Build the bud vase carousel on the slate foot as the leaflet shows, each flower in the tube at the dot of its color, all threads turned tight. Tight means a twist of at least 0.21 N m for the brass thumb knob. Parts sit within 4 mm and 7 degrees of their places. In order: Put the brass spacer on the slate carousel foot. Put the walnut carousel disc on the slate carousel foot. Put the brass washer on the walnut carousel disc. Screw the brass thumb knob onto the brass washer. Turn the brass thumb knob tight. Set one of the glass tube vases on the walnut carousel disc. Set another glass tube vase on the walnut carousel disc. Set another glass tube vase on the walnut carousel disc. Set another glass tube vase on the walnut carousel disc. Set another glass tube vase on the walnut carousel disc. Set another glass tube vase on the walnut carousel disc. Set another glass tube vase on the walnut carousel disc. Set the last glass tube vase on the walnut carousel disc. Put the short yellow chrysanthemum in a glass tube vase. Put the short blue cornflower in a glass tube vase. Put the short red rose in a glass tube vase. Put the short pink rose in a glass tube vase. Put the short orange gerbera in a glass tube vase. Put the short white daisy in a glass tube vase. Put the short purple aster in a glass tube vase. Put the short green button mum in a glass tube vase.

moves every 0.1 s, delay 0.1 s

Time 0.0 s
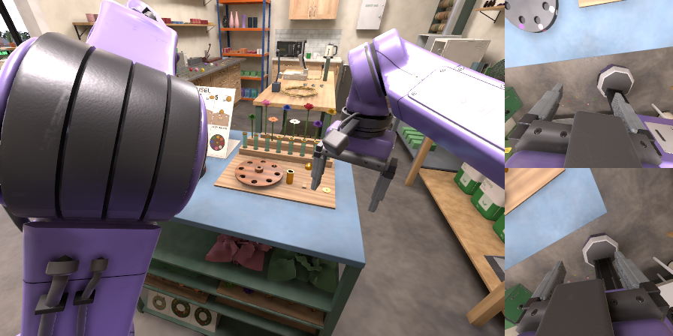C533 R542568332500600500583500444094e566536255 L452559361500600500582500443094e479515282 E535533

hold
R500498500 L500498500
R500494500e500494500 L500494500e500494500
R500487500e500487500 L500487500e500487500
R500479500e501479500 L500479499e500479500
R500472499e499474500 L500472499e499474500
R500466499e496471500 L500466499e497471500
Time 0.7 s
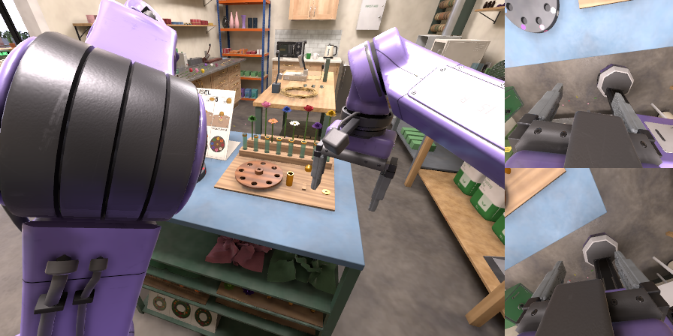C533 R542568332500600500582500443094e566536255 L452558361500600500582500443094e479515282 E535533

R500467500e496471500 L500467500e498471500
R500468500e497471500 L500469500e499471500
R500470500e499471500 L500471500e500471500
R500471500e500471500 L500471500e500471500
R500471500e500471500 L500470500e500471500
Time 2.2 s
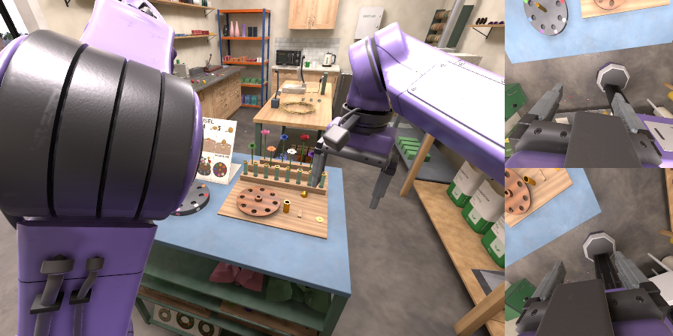C533 R542567332500600500583500444094e565536255 L452557361500600500582500443094e479515282 E535533

R501488500e504484500 Le502484500
R501494500
hold
hold
L500499500
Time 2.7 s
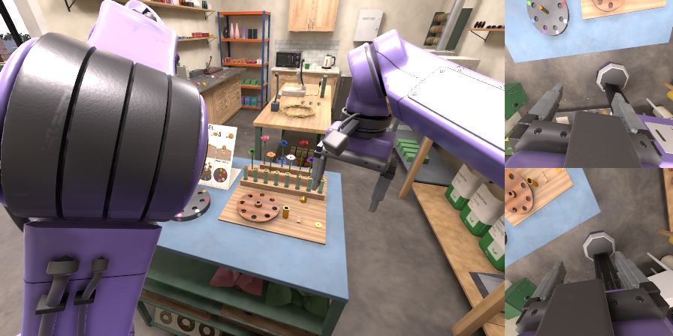C533 R542568332500600500583500444094e566536255 L452559361500600500582500443094e479515282 E535533

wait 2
B500500501
B500500506
B500500514
B500500522
R498500500 B500500530
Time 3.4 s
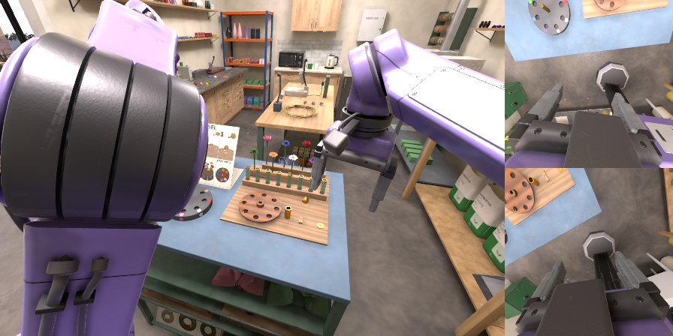C533 R542568332500600500583500443094e566536255 L452559361500600500582500443094e479515283 E535533

L498500500 B500500538
R498500500 B500500545
B500500551
L499499499 B500500558
R499499500 B500500564
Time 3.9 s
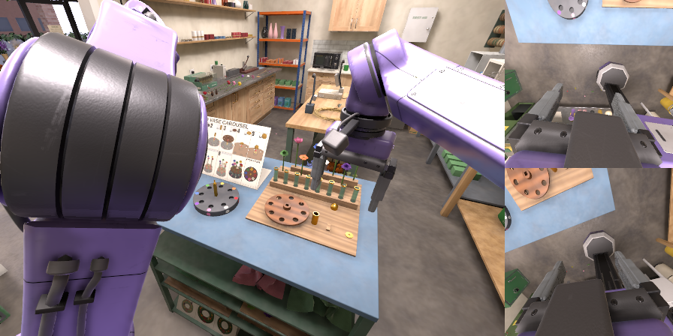C533 R542568332500600500583500444094e566536255 L452559361500600500582500443094e479515282 E535533

L498500499 B500500568
B500500572
B500500576
R499500500 B500500580
B500500582
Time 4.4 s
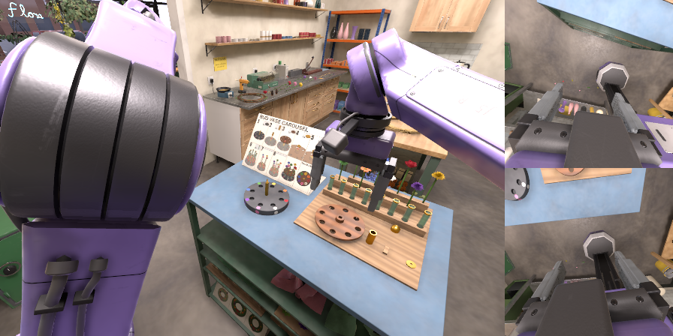C533 R542568332500600500582500443094e566536255 L452559361500600500582500443094e479515282 E535533

B500500583
B500500584
B500500584
L500499499 B500500583
B500500581
